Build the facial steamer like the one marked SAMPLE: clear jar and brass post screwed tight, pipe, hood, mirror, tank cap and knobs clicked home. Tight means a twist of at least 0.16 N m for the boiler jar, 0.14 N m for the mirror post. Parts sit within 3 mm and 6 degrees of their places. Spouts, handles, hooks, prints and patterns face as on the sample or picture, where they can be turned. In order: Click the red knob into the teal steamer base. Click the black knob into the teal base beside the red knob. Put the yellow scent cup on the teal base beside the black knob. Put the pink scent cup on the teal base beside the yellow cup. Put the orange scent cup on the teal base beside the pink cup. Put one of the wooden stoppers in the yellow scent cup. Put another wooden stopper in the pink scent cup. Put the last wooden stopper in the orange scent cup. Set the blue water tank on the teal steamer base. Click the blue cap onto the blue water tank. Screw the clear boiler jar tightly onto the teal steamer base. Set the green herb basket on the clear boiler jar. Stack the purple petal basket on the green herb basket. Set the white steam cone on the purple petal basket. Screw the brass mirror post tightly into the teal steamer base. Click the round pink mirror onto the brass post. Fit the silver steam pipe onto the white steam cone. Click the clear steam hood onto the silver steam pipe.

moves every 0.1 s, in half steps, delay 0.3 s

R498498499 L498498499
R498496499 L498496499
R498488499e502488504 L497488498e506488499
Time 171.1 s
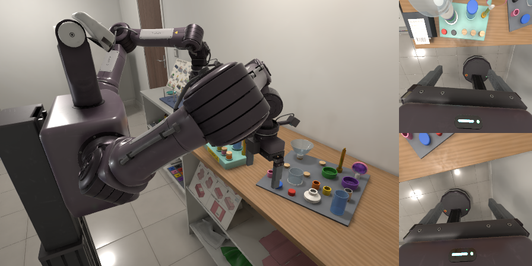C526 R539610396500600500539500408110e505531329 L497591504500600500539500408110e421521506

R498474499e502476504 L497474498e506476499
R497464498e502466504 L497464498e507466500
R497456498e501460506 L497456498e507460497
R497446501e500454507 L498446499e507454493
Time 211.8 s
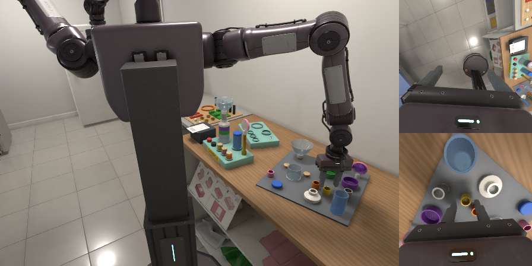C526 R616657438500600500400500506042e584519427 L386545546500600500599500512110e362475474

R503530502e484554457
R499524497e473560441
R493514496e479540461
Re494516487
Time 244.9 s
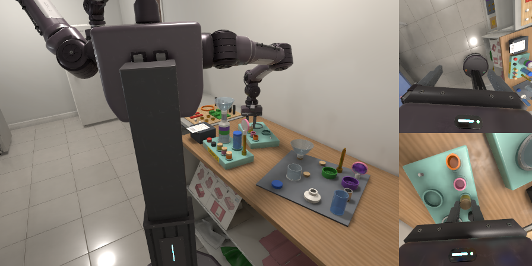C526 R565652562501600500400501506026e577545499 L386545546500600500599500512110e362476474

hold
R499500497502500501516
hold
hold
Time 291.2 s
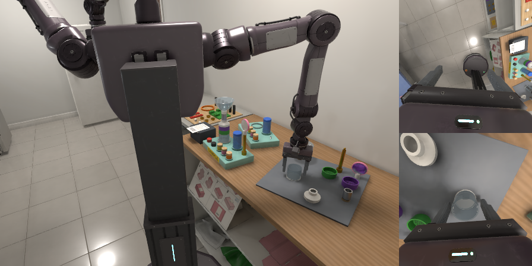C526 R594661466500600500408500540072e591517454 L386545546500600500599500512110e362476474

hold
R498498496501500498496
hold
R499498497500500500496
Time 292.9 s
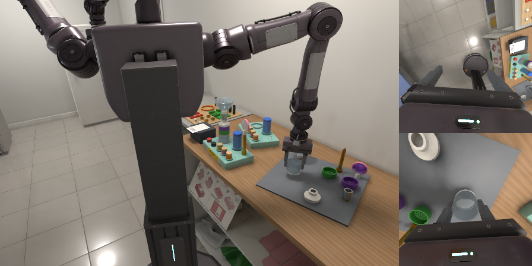C526 R593652472500600500405500532056e589510451 L386545545500600500599500512110e363476474

R487458593500462500500e505512515
R487464593500462500500e508522521
R484466594500462500500
R484468594501464498500
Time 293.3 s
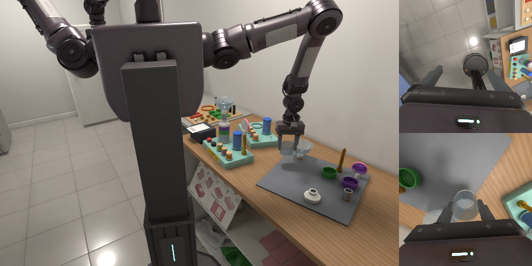C526 R591642493500600500400500505056e589510451 L386545546500600500599500512110e363475474

R487468593501464498500
R487468593500462500500
R484468594500462500500
R486470595500464500500
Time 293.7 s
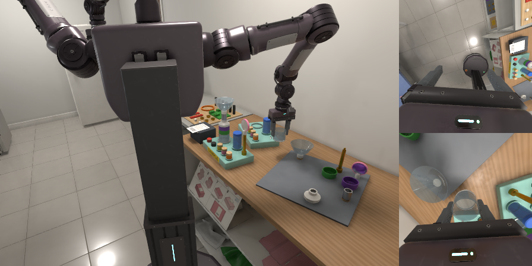C526 R588635514500600500403500476056e591516457 L386545546500600500599500512110e362475474

R487470593500464500500
R485474592501464498500
R485480592501462498500
R487486593500462500500
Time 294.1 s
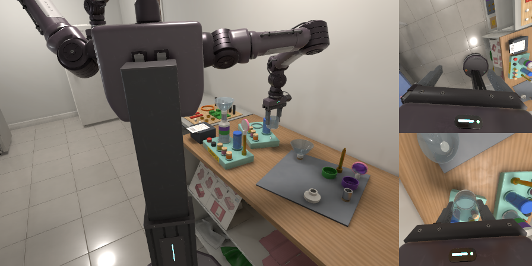C526 R585628535499600500413499450056e591528468 L386545546500600500599500512110e362475474

R486490595500462500500
R484492594501464498500e455530595
R484496591501464498500e450504596
R488514584501466498500e442498593
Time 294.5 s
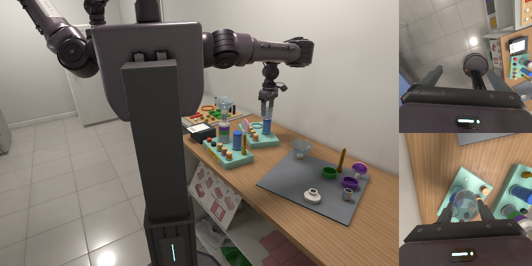C526 R583626556499600500431499427056e585542485 L386545546500600500599500512110e362475474

R489542571501470498500e435502589
R493568552503478499500e435510575
R497584536503486499500e429522564
R498576522503490499500e433524555
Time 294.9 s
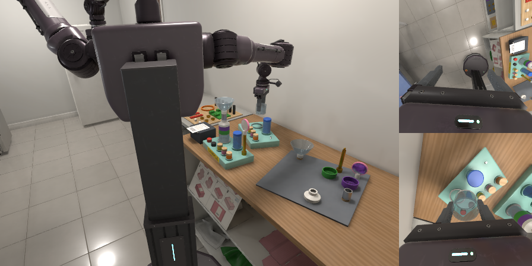C526 R580630575499600499452499412056e574543505 L386545546500600500599500512110e362476474

R497554512501494498500
R499530506501496498500
R496514500
R497504493
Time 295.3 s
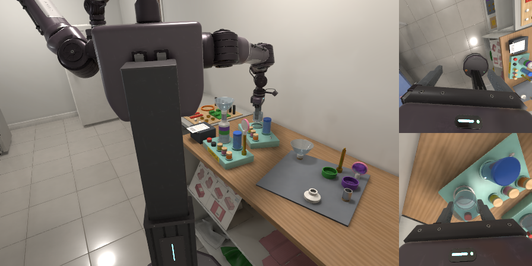C526 R579646582500600500460500408056e560547516 L386545546500600500599500512110e362475473

hold
R497498493
hold
hold
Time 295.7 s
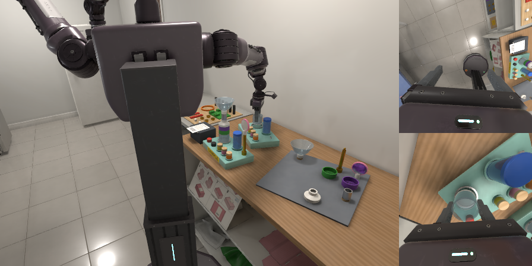C526 R579648583500600500461500408056e557549517 L386545546500600500599500512110e362475473

hold
hold
R496494491
R497494489
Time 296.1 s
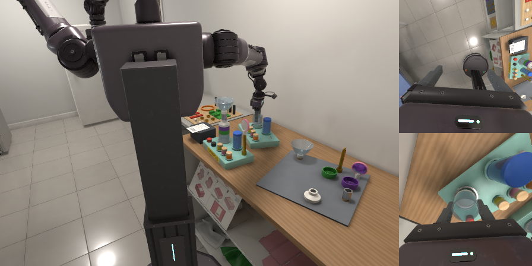C526 R579648583500600500461500408056e557549518 L386545546500600500599500512110e362475474

hold
hold
hold
R494504494
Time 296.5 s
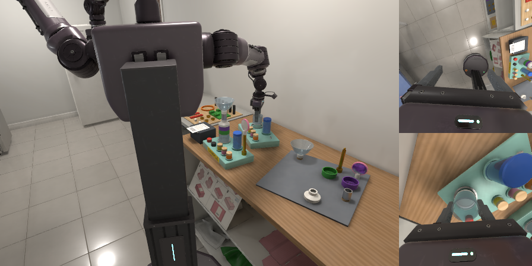C526 R579648582500600500461500408056e559548517 L386545546500600500599500512110e362475473

R494510494e486506508
R497512493e483506508
R498510496e480506509
R497508493
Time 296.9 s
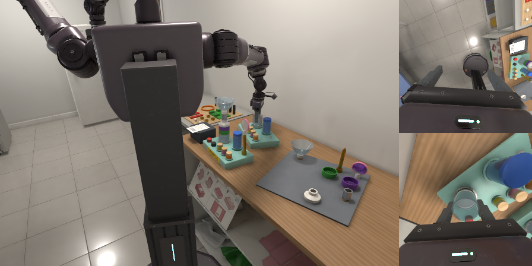C526 R579650582500600500461500408056e558549517 L386545546500600500599500512110e362476474

R496504495
R497502493
R497500493
hold
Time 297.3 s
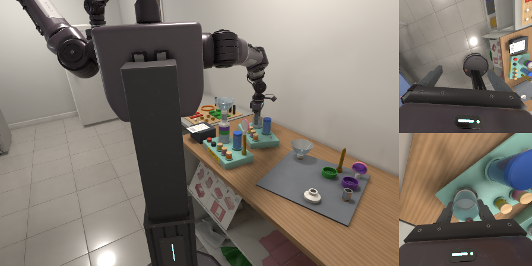C526 R579652582500600500460500408057e556550518 L386545546500600500599500512110e362476473

hold
R497500493500544500500e491504504
R497500493500588500506
R497500493500606500500
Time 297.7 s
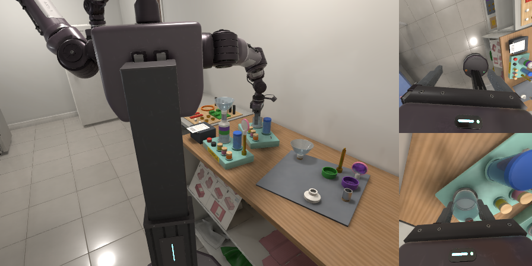C526 R579652582500600500460500408056e556550518 L386545546500600500599500512110e362476474

R497500493500608500500
R497500493500606500500e477514507
R497500493500606500500e485506505
R495500492500608500500
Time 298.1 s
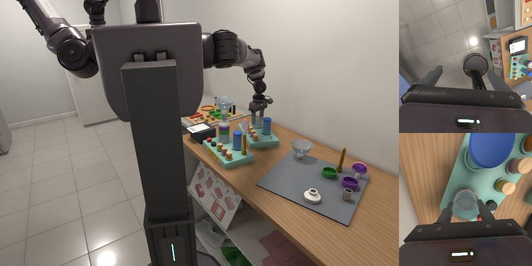C526 R579652583500600500409500458056e553552519 L386545546500600500599500512110e362476474

R495500492500608500500e491504504
R495500492500606500500e494502501
R495500492500606500500e493504503
R495500492500606500500e491504504
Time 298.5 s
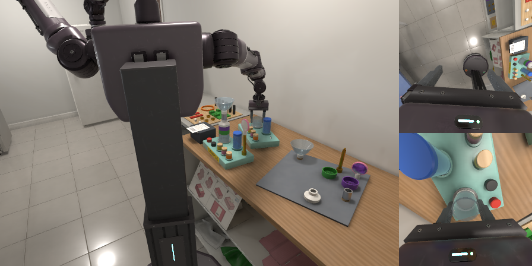C526 R579652583500600500407500536056e552553519 L386545546500600500599500512110e362475474

R495500492500606500500e493504503
R495500492500606500500e493504503
R495500492500606500500e493504503
R495500492500606500500e492502502
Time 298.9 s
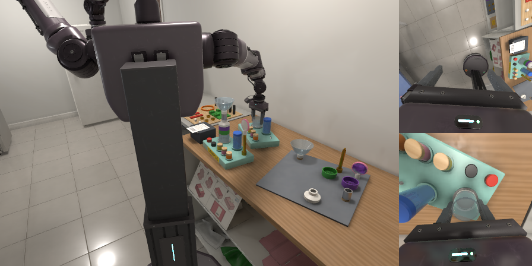C526 R579652582500600500461500592056e552553519 L386545546500600500599500512110e362475474

R495500492500606500500e493502503
R494500494500606500500e493504503
R494500494500606500500e491506504
R494500494500606500500e488504504
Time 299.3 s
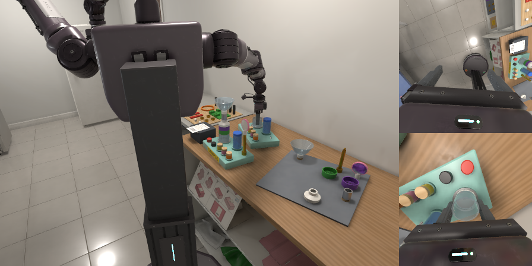C526 R579652582500600500539500592056e553553519 L386545546500600500599500512110e362475474

R496500495500606500500e489502503
R496500495500606500500e492502502
R496500495500606500500e493504503
R496500495500606500500e493504503
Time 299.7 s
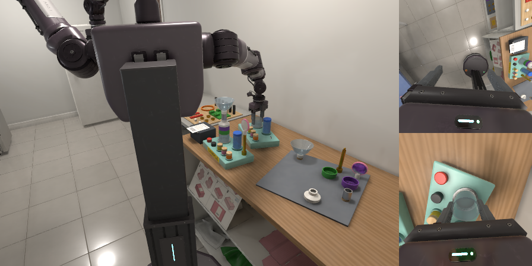C526 R579653582500600500594500535056e552553519 L386545545500600500599500512110e362475474

R496500495500606500500e492504502
R496500495500606500500e491502504
R497500493500606500500
R497500493500606500500e485508505
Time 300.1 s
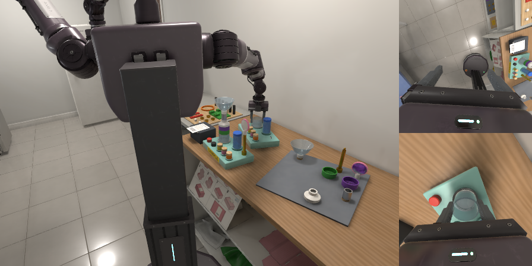C526 R579653582500600500590500457056e553553519 L386545545500600500599500512110e362476474

R497500493500600500500e492504502
R497500493500562500500
hold
hold
